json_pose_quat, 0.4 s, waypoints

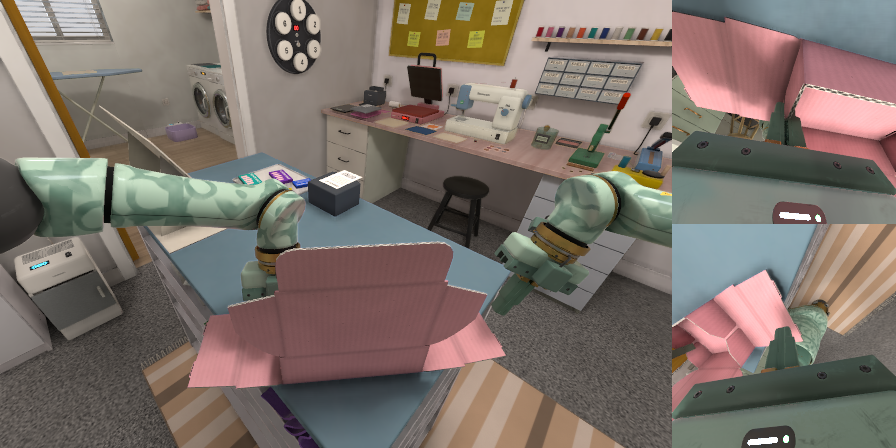R 501 -266 921, -10 35 -93, -16 -93 -34, 0. L 470 103 886, -34 -4 -94, 9 -100 0, 2. Base. Head 0 35. Camera 175 23 1308, 82 -1 -57, 0 -100 2
{"right": {"position": [0.501, -0.266, 0.921], "rotation": [0.176, -0.980, 0.070, 0.065], "gripper": 0.000}, "left": {"position": [0.470, 0.103, 0.886], "rotation": [0.010, 0.984, 0.045, -0.174], "gripper": 0.002}, "base": [0.000, 0.000, 0.000], "head": [0.000, 0.612]}

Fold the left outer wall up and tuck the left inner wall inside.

{"right": {"position": [0.485, -0.287, 0.859], "rotation": [0.360, -0.926, -0.066, 0.090]}, "left": {"position": [0.471, 0.104, 0.877], "rotation": [0.012, 0.983, 0.043, -0.177], "gripper": 0.000}}
